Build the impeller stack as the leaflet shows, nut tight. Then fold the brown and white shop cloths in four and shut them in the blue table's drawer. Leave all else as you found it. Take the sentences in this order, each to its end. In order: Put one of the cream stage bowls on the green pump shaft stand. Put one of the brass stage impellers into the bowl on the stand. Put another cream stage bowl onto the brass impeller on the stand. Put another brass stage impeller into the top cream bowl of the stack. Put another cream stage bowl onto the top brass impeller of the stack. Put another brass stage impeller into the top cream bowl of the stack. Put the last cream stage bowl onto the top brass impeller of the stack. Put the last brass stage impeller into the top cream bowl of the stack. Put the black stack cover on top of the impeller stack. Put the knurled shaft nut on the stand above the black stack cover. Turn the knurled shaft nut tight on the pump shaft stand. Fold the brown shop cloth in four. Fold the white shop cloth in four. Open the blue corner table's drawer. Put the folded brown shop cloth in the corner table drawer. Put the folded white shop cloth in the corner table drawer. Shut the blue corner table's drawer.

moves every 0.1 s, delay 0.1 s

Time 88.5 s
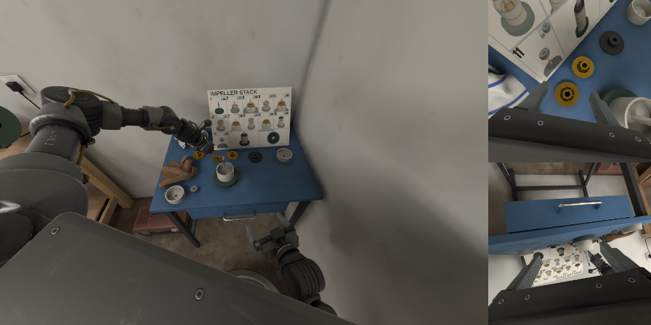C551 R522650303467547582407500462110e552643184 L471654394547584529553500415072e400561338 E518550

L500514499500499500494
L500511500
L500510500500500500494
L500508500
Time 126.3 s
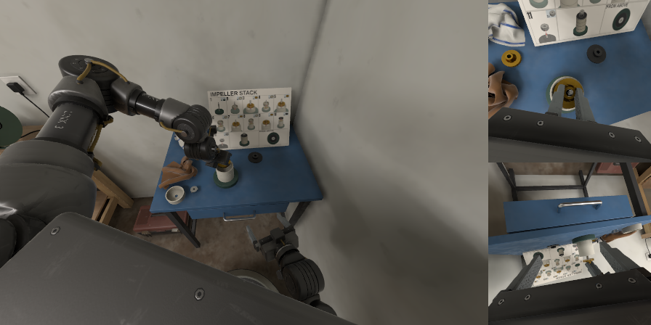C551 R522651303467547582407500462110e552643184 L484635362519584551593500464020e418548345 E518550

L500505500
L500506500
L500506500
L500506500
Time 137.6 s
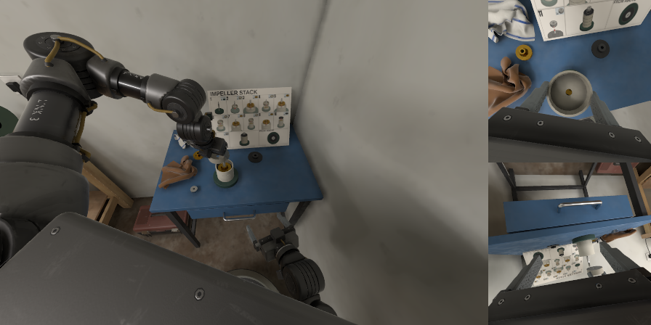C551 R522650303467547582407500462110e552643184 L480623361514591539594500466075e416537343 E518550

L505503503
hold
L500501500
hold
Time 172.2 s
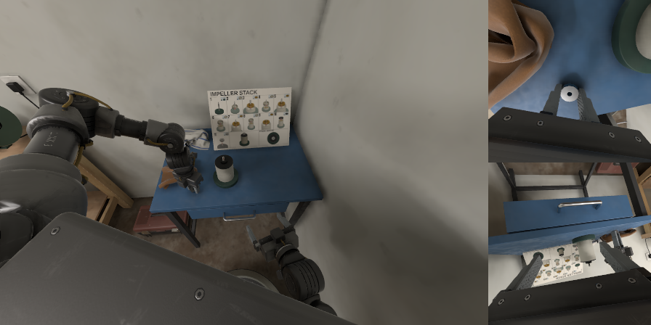C551 R522650303467547582407500462110e552643184 L448664344500600500590500457030e398561337 E518550

L504476501
L506469503
L509461505
L512456506e507471503
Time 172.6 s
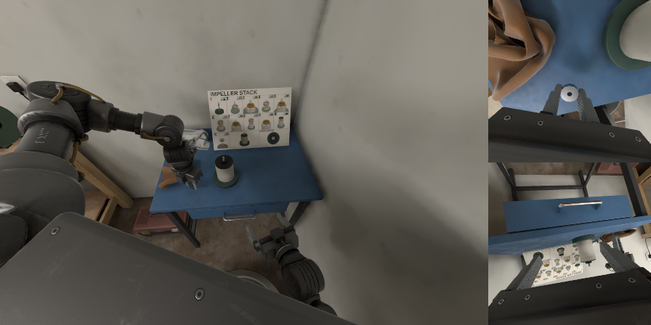C551 R522650303467547582407500462110e552643184 L450656345501600500590499457030e397556337 E518550

L515453507e511468504
L516453508
L518455509e514468503
L520461510e520466504
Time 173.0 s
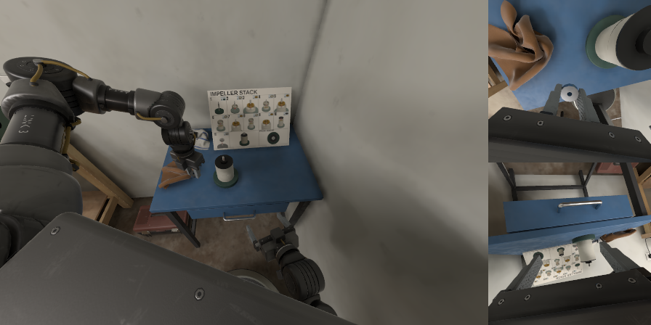C551 R522650303467547582407500462110e552643184 L455637347501600500590500457030e400544338 E518550

L525469513e526470506
L529477515
L532485517
L534490518
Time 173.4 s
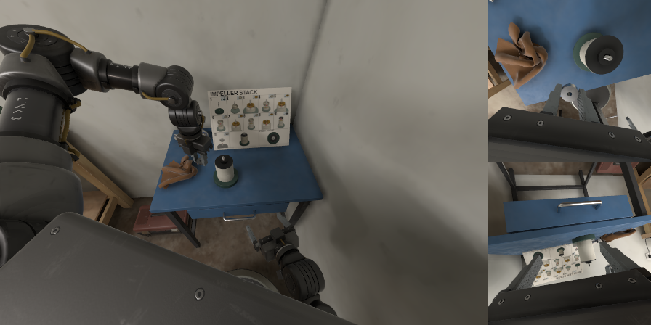C551 R522650303467547582407500462110e552643184 L464624352500600500590500457030e409533340 E518550

L534493517
L532495516
L526496513
L519498509
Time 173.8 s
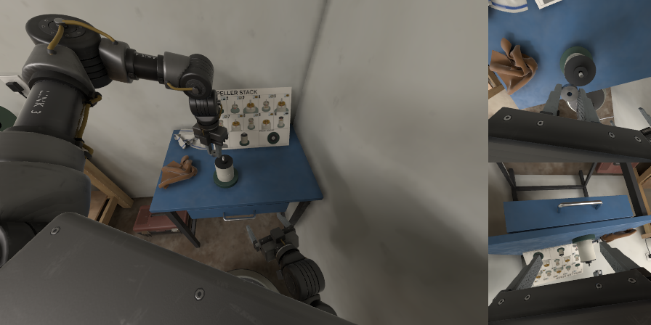C551 R522650303467547582407500462110e552643184 L478621359500600500591500457030e423531344 E518550

L511500505
L505501503
hold
hold
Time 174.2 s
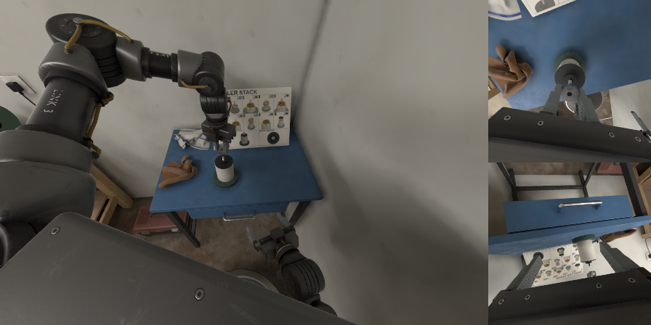C551 R522650303467547582407500462110e552643184 L483621362500600500590500457030e428531345 E518550

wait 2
L500501500
L500503500
L500505500
L500505500
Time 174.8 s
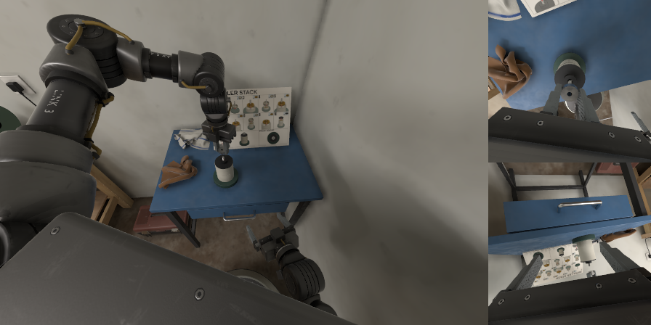C551 R522650303467547582407500462110e552643184 L483621362500600500590500457030e428531345 E518550

L501505499
L501505499
L500505499
L500505500
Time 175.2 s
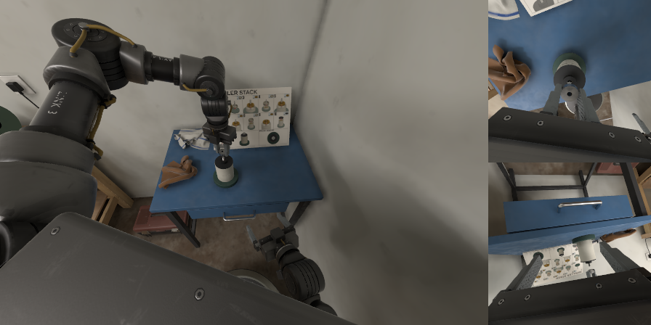C551 R522650303467547582407500462110e552643184 L483623362500600500590500457030e429533345 E518550

L500506500
L500505500
L500503500
L500502500
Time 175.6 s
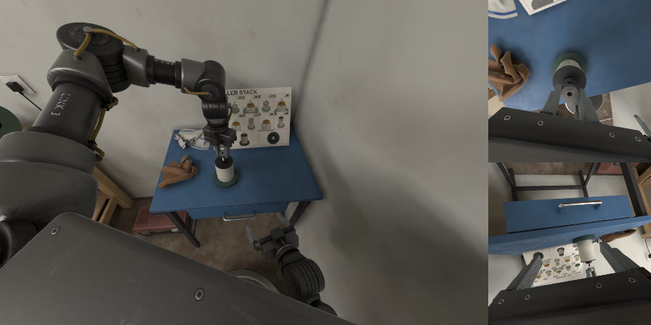C551 R522650303467547582407500462110e552643184 L483626362500600500590500457030e429534346 E518550

L500502500
L500502500
L500502500
L500502500
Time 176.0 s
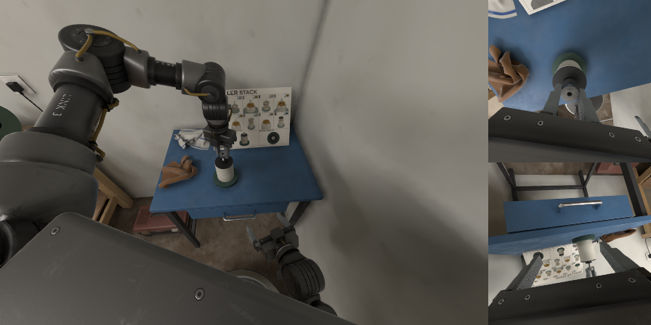C551 R522650303467547582407500462110e552643184 L483627362500600500590500457030e429535346 E518550

L500502499
L500502499
L500503500
L500502500
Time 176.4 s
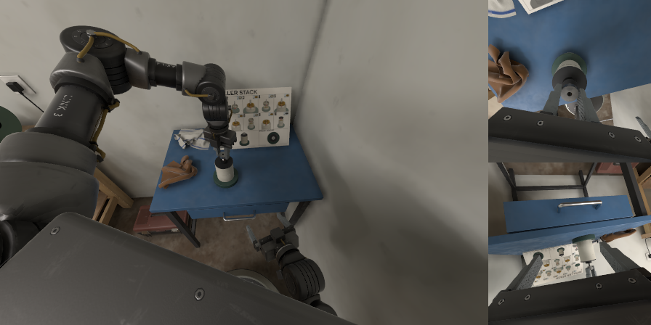C551 R522650303467547582407500462110e552643184 L483627362500600500590500457030e429535346 E518550

L500501500
hold
L500500500
hold
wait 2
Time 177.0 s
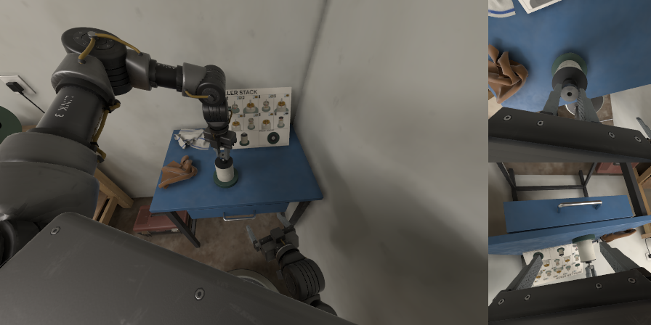C551 R522650303467547582407500462110e552643184 L483628362500600500590500457030e429536346 E518550

L500500500
L500501500
hold
L500501500
L500501500
hold
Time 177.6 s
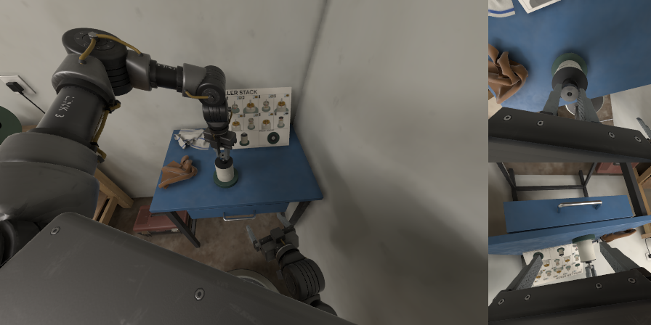C551 R522650303467547582407500462110e552643184 L483629362500600500590500457030e429536346 E518550

L500501500
L501501500
hold
L500501500
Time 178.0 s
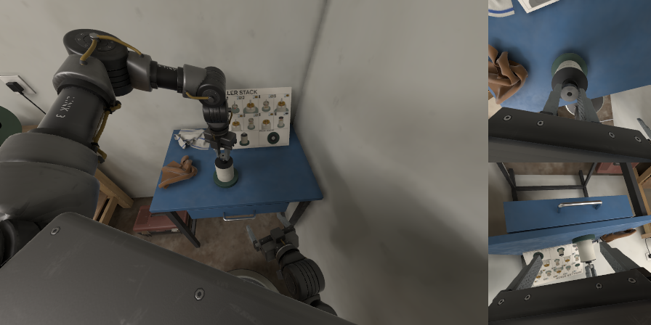C551 R522650303467547582407500462110e552643184 L483629362500600500590500457030e429537346 E518550

L500501500
L500502500
hold
L500501500
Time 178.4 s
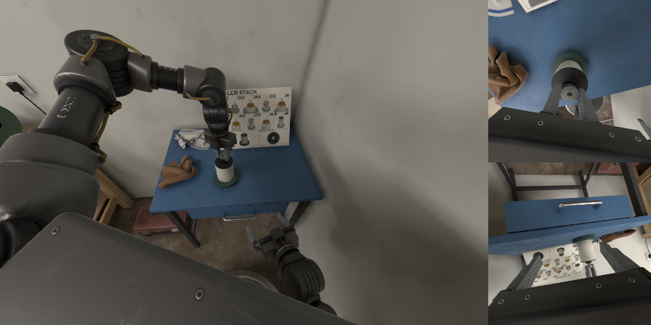C551 R522650303467547582407500462110e552643184 L483630362500600500590500457030e429537346 E518550

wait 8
L500500500500500500506
hold
hold
hold
hold
hold
L500500500500503500500
L500500500500509500500
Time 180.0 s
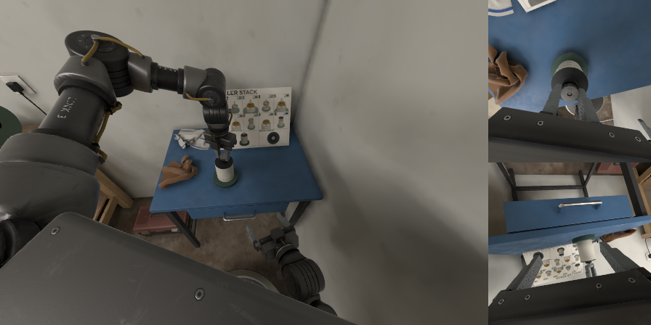C551 R522650303467547582407500462110e552643184 L483630362500600500590500457030e429537346 E518550

L500500500500515500500
L500500500500517500500
L500500500500517500500
L500500500500517500500
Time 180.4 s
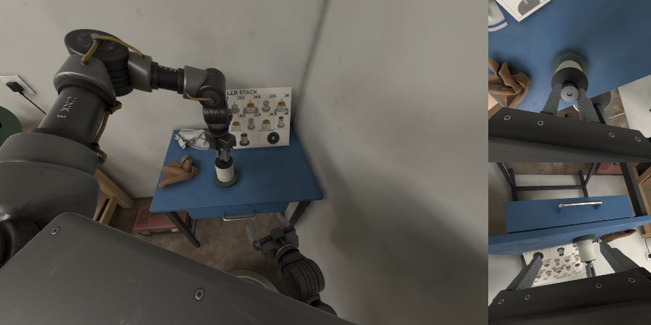C551 R522650303467547582407500462110e552643184 L483630362500600500580500441030e429537346 E518550

L500500500500516500500
L500500500500516500500
L500500500500517500500
L500500500500517500500
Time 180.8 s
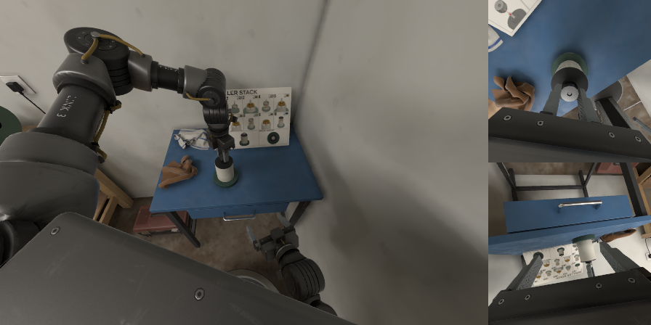C551 R522650303467547582407500462110e552643184 L483630362500600500565500424030e430536346 E518550

L500500500500517500500
L500500500500517500500
L500500500500516500500
L500500500500516500500
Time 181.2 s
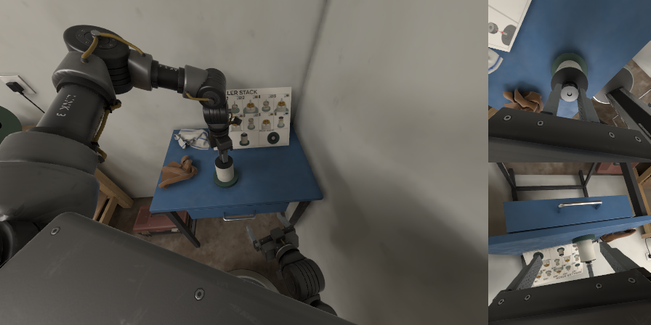C551 R522650303467547582407500462110e552643184 L483630362500600500545500411030e430535346 E518550

L500500500500517500500
L500500500500517500500
L500500501500516500500
L500500501500516500500
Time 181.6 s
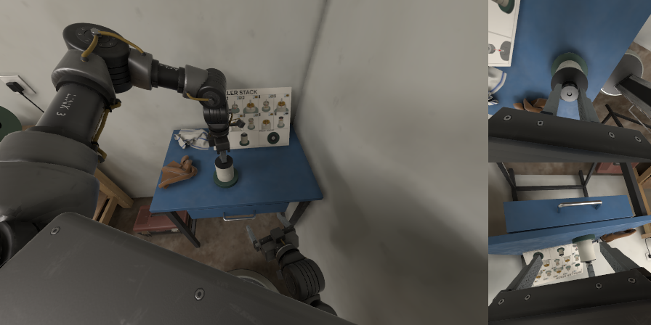C551 R522650303467547582407500462110e552643184 L483630362500600500523500403030e430534346 E518550

L500500501500513500500
L500500501500507500500
hold
hold
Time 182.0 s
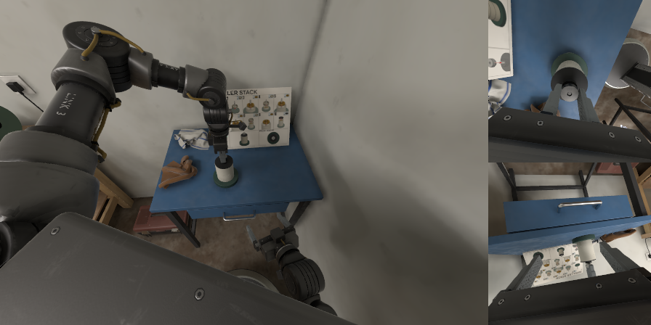C551 R522650303467547582407500462110e552643184 L483630362500600500509500400030e431534346 E518550

L500500500500502500500
L500500500500515500500
L500500500500529500500
L500500501500537500500
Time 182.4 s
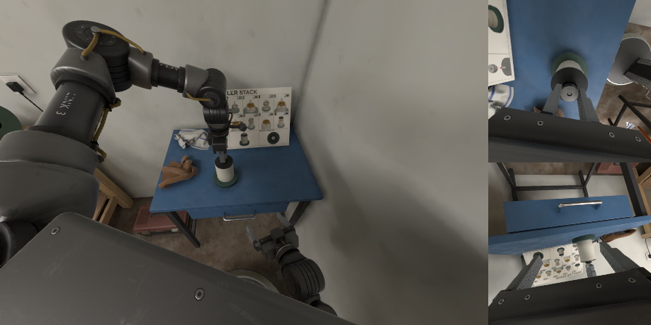C551 R522650303467547582407500462110e552643184 L483630361500600500495500400030e431534346 E518550

L500500501500538500500
L500500501500539500500
L500500501500539500500
L500500501500540500500
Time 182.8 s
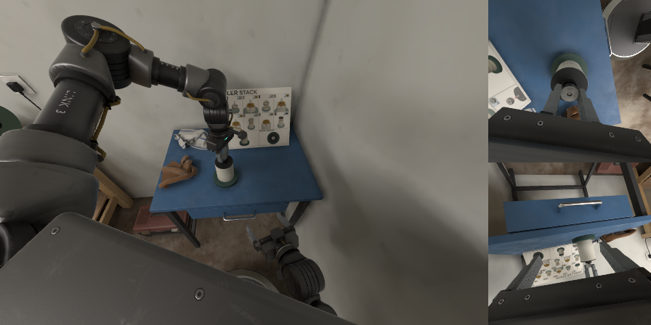C551 R522650303467547582407500462110e552643184 L483630362500600500445500416030e432532346 E518550

L500500501500539500500
L500500501500537500500
L500500501500524500500
hold
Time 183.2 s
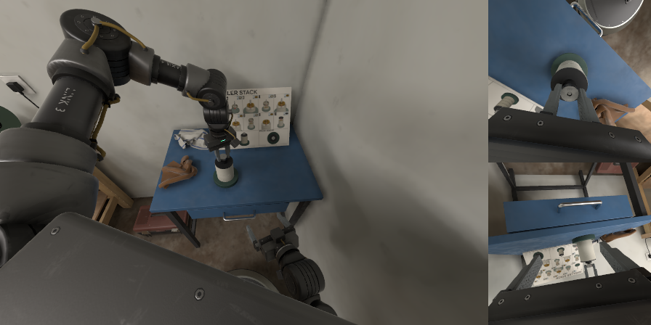C551 R522650303467547582407500462110e552643184 L483630362500600500411500454030e433530345 E518550

hold
hold
L500500500500500500517
hold
hold
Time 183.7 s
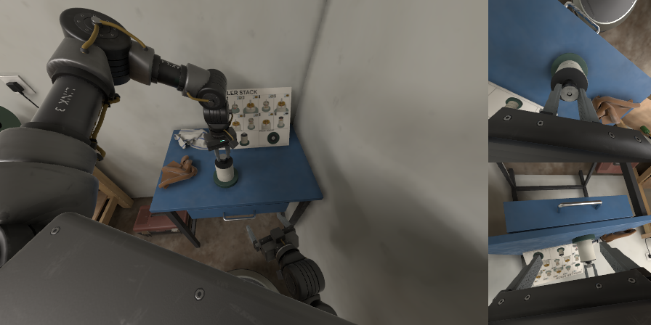C551 R522650303467547582407500462110e552643184 L483630362500600500409500458030e433529345 E518550

L500500500
hold
hold
hold
L500500500500486500500
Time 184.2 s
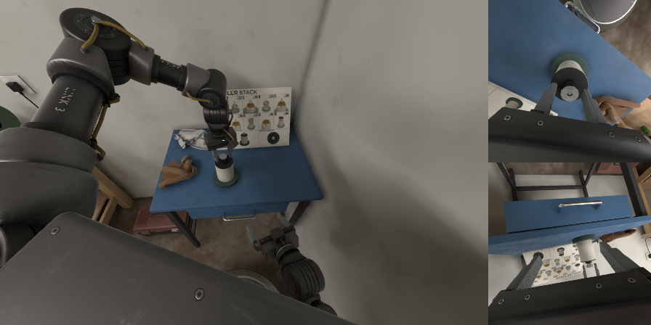C551 R522650303467547582407500462110e552643184 L483630362500600500409500458047e433529345 E518550

L500500500500463500500
L500500500500444500500
L500500499500436500500
L500500500500436500500
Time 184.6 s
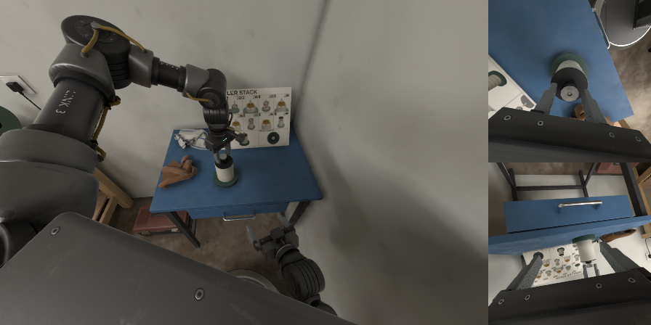C551 R522650303467547582407500462110e552643184 L483630361500600499444499417047e432532346 E518550

L500500500500435500500
L500500500500435500500
L501500499500435501500
L501500500500435501500
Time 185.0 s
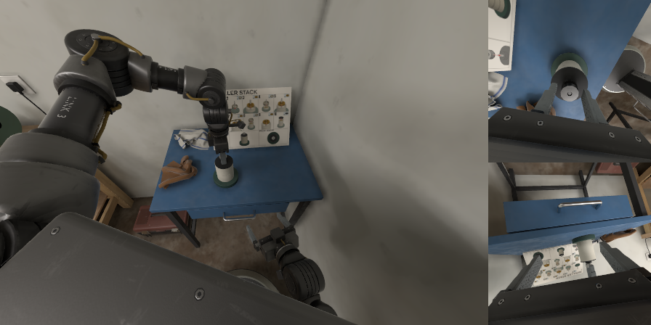C551 R522650303467547582407500462110e552643184 L483630361500600499530499405047e429537346 E518550

L500500500500436500500
L500500500500436500500
L499500499500436500500
L500500500500435500500
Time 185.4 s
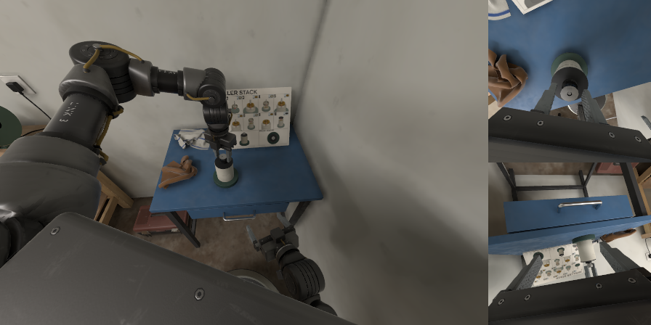C551 R522650303467547582407500462110e552643184 L483630361500600499593499463047e428541347 E518550

L500500500500435500500
L501500500500448501500
L501500500500472501500
L500500500
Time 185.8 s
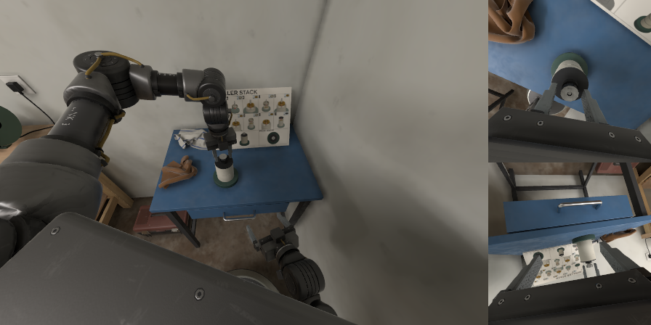C551 R522650303467547582407500462110e552643184 L483630361500600500592500539047e427545347 E518550

L500500500500499500500
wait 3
L500499500500500500496
hold
hold
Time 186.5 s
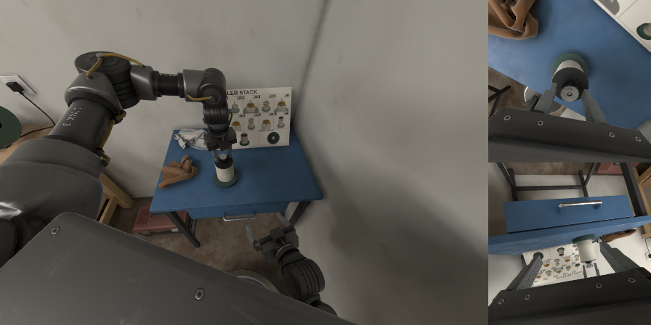C551 R522650303467547582407500462110e552643184 L483630361500600500591500542047e427546347 E518550

hold
hold
hold
hold
L500500500500500500496
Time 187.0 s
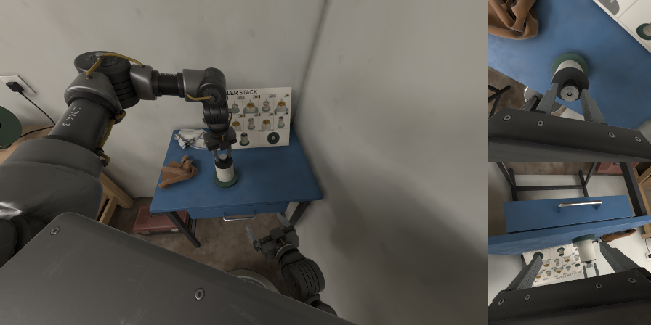C551 R522650303467547582407500462110e552643184 L483630361500600500591500542043e427545347 E518550

hold
L500500500500500500496
hold
L501500500500500500496
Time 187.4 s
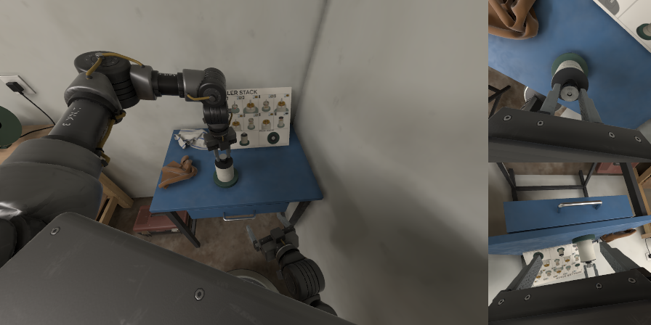C551 R522650303467547582407500462110e552643184 L483630361500600500591500542035e427546347 E518550

hold
L500500499500500500496
hold
L500500500500500500496
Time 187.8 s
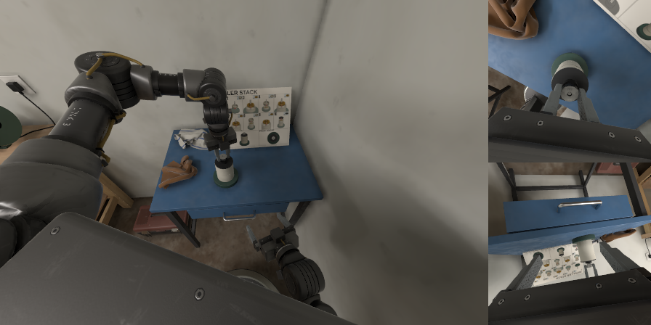C551 R522650303467547582407500462110e552643184 L483630361500600500591500542031e427546347 E518550

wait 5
L500500500500509500500
L500500500500525500500
L500500500500538499500
L500500500500543499500
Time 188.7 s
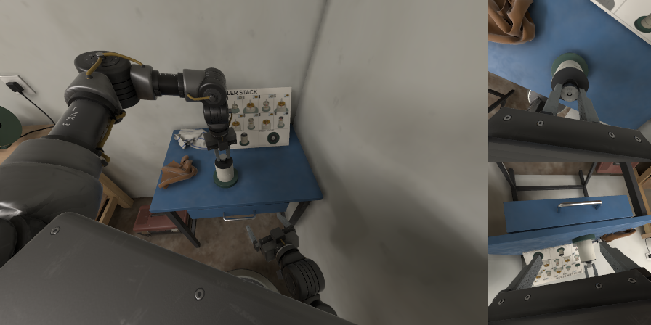C551 R522650303467547582407500462110e552643184 L483630362500600500596500529030e427545347 E518550

L500500499500543500500
L500500499500543500500
L500500499500543500500
L500500500500543500500
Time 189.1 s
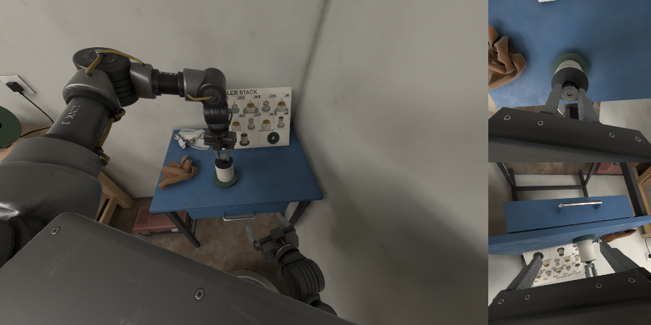C551 R522650303467547582407500462110e552643184 L483630361500600500595500470030e428544347 E518550

L500500500500543500500
L500500500500543499500
L500500500500543499500
L500500500500543500500
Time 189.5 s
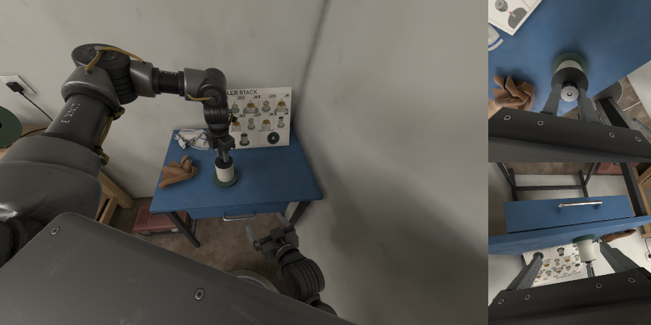C551 R522650303467547582407500462110e552643184 L483630362500600500556500417030e428542347 E518550

L500500500500543500500
L500500500499543500500
L500500500500543500500
L500500500500543500500
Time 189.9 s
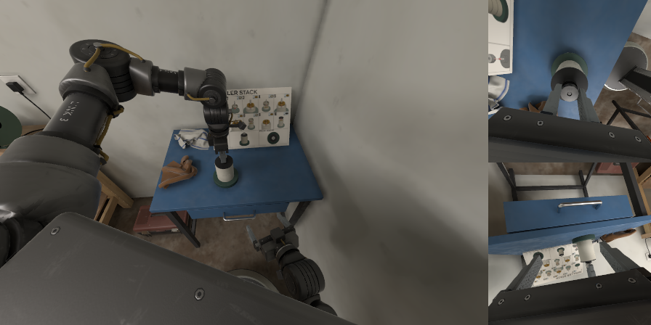C551 R522650303467547582407500462110e552643184 L483630362500600500507500400030e429540347 E518550

L500500500500543500500
L500500500500543500500
L500500500500543500500
L500500500500543500500
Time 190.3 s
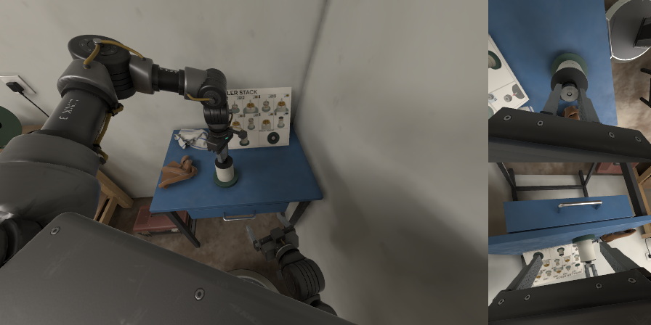C551 R522650303467547582407500462110e552643184 L483630362500600500450500414030e429539347 E518550

L500500500500543500500
L500500500500534500500
L500500500500519500500
hold
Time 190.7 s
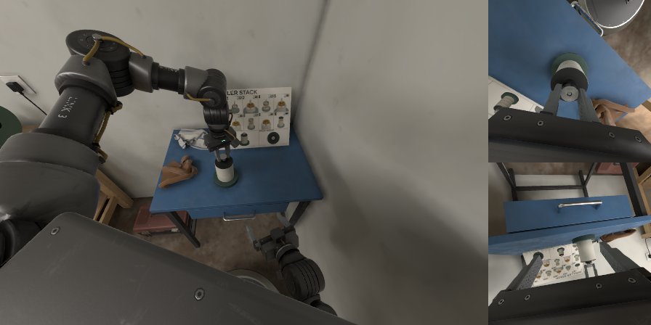C551 R522650303467547582407500462110e552643184 L483630361500600500411500454030e430537346 E518550

hold
hold
L500500500500500500517
hold
hold
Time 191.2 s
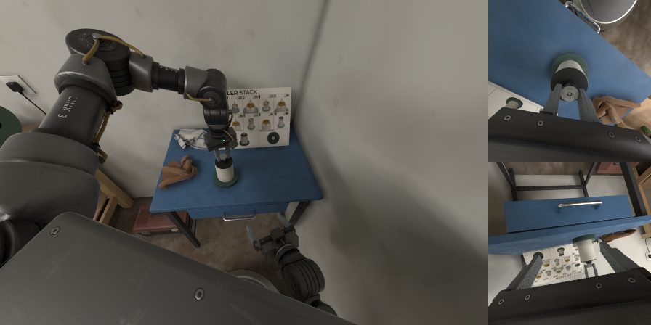C551 R522650303467547582407500462110e552643184 L483630361500600500409500458030e430537346 E518550

hold
hold
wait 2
L500500500500487500500
L500500500500463500500
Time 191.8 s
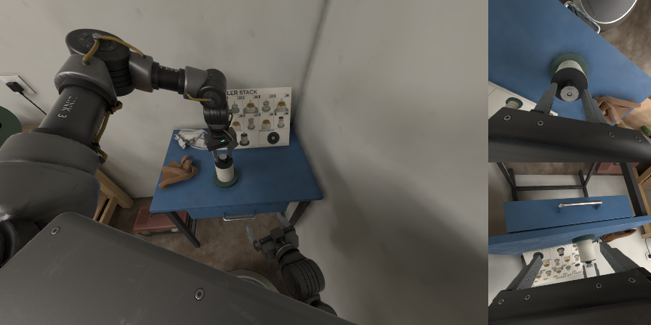C551 R522650303467547582407500462110e552643184 L483630361500600500410500457047e430537346 E518550

L500500500500443500500
L500500499500436500500
L500500499500435500500
L500500500500435500500
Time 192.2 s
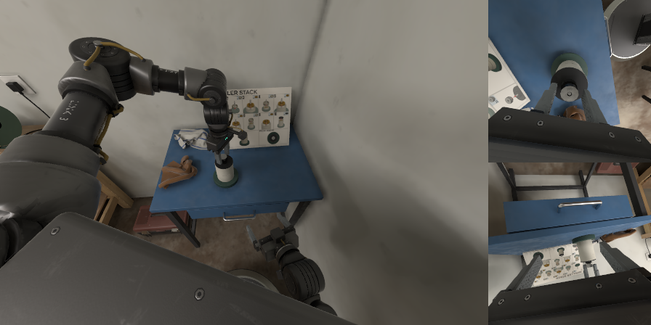C551 R522650303467547582407500462110e552643184 L483630361500600500463500407047e429540347 E518550

L500500500500435500500
L500500500500435501500
L500500500500435501500
L500500500500435500500
